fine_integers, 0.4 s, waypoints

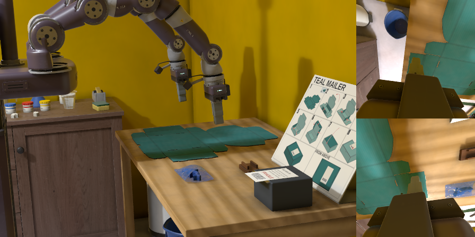R 592 -219 896, 9 -1 -100, 0 -100 1, 0. L 585 226 896, 9 0 -100, 1 -100 0, 0. Base. Camera 6 -2042 1322, 23 95 -21, 97 -25 -4
59154,-21891,89646,31280,-30,1445,0,58455,22647,89622,-31360,-183,-1407,0,0,0,0

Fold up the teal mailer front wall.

60000,-22622,82646,31362,-30,126,45,58816,22039,82622,-31335,-184,-1399,0,-47,-23,-5
